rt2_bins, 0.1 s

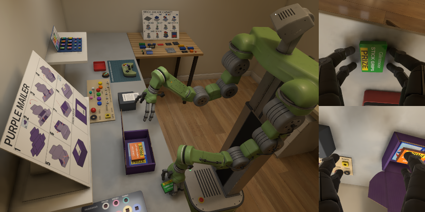R 573 -193 951, 31 -1 -95, -22 97 -8, 126, tips 19 -71 146, 18 71 147, -18 71 147, -18 -72 146. L 492 203 798, 15 3 -99, -22 98 0, 65, tips 18 41 147, 18 -40 146, -18 -40 147, -18 40 147. Base. Camera 752 622 1767, -23 -70 -68, -97 22 11

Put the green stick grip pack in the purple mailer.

0 128 128 128 128 128 128 0 128 128 128 128 128 128 128 128 128 128 128 128 128 128 128 128 128 128 150 128 124 128 128 132 128 128 133 128 128 123 128 128 128 128
